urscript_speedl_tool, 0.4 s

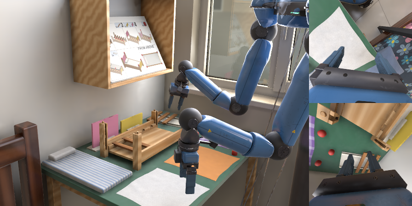R 117 512 1619, -20 97 15, -98 -19 -7, 42. L 122 568 953, 0 100 0, 10 0 -99, 94. Base. Camera 1399, 1 29 96, 100 -2 0

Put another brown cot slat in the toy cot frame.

speedl(in_tool([-0.153, -0.088, 0.063, 0.13, 0.10, 0.62]), a=5) # right
rq_move(140) # right
speedl(in_tool([0.000, 0.000, 0.000, 0.00, 0.00, 0.00]), a=5) # left
rq_move(0) # left
set_base([0.000, 0.000, 0.000])
